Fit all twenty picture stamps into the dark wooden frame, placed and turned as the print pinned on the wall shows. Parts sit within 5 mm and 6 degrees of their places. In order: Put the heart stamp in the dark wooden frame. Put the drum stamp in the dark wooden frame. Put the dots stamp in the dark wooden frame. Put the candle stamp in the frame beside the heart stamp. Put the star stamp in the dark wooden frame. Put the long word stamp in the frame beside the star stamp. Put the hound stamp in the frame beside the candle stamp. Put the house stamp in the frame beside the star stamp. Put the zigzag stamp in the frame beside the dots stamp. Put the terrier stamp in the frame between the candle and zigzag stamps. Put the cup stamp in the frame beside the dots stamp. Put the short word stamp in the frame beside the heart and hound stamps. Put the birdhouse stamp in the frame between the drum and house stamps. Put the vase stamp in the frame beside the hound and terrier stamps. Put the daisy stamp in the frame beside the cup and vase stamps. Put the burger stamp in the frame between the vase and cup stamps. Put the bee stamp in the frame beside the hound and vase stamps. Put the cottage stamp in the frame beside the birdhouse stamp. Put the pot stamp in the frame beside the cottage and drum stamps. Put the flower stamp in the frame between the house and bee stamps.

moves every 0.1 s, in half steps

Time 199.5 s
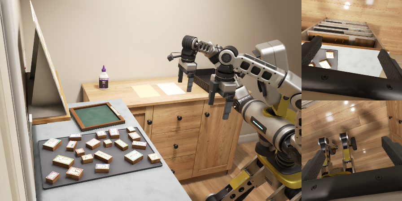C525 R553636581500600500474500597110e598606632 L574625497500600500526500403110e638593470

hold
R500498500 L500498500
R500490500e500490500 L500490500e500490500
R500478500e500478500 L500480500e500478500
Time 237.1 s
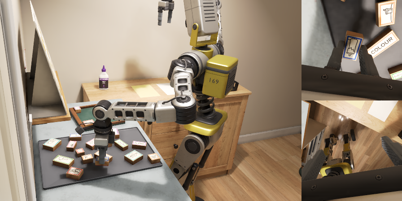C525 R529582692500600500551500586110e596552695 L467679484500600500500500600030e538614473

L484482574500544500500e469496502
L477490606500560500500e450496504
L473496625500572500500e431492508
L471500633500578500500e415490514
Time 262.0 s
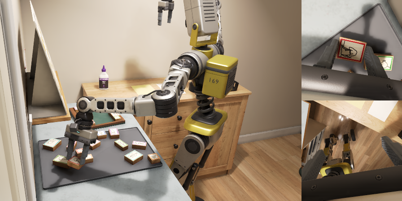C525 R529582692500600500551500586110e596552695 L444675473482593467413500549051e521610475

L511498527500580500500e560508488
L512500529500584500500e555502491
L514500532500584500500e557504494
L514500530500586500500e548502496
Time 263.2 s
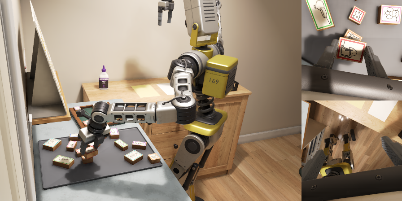C525 R529582692500600500551500586110e596552695 L453674492476593529578500563051e538614473

L514500530498588500500e463502502
L514500530500588500500e458498503
L514500530500586500500e456494505
L514500530500586500500e454492506
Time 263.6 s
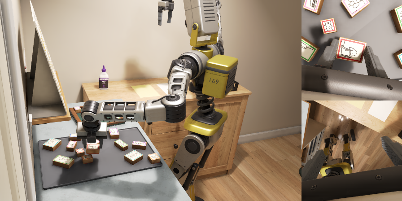C525 R529582692500600500551500586110e596552695 L456674499499593537600500502051e529614474

L512500529500586500500e447490509
L514502530500586500500e446488511
L514500530500586500500e452488512
L514500530500584500500e456490513
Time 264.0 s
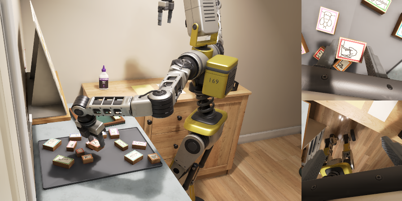C525 R529582692500600500551500586110e596552695 L459675505522593530580500440051e518611476

L512500529500584500500e456490515
L514500530500586500500e458490515
L514500530500586500500
L514500530500586500500
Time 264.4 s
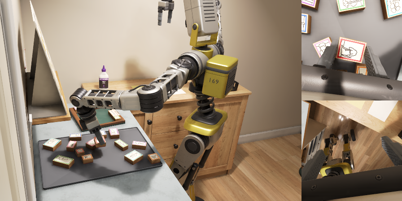C525 R529582692500600500551500586110e596552695 L462675512536593510527500404051e509609480

L513500527500584500500
L513502527500578500500
L511504525500570500500
L508506518500552500500
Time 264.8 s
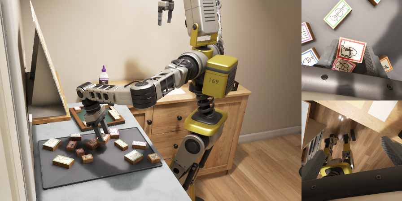C525 R529582692500600500551500586110e596552695 L465675517536593488471499404051e503607483

L504508511500532500500
L501506504502514500500
L502504500
hold
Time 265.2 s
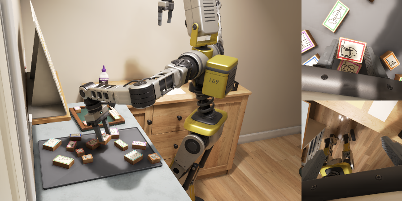C525 R529582692500600500551500586110e596552695 L465677518534593486461500408051e502607483

hold
hold
B500500497
B500500489
B500500477
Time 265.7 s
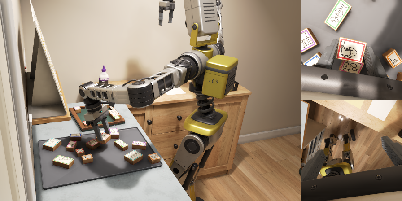C525 R531582693500600500553500585110e598552695 L464677521534593485459500409051e500607484

L498500502 B500500464
R502500502 B500500453
L500500502498502500500 B500500443
R502500500 L502498502 B500500436
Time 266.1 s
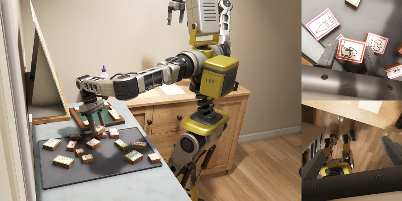C525 R548582700500600500565500576110e612552691 L454677540531593479445500416051e486607497

B500500431
R502500500 L500500502 B500500427
B500500425
B500500426
